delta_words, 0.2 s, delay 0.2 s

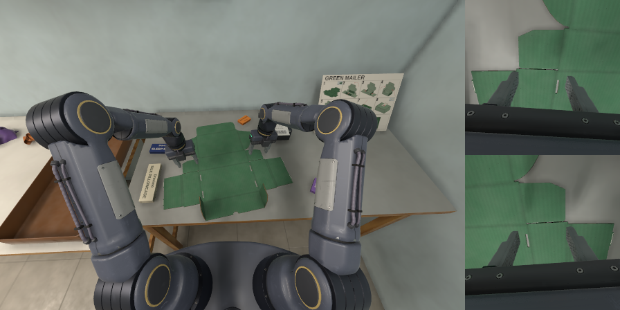R 123 651 529, -11 99 -3, 97 11 21, 68. L -201 651 460, 11 99 2, 97 -11 20, 69. Base. Head 0 52. Camera 722, 0 79 61, 100 0 0

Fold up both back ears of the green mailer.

R right 10 down 16 away 24 tipaway 1 tipright 1 L left 19 down 15 away 19 tipleft 2 B500500500 E500500
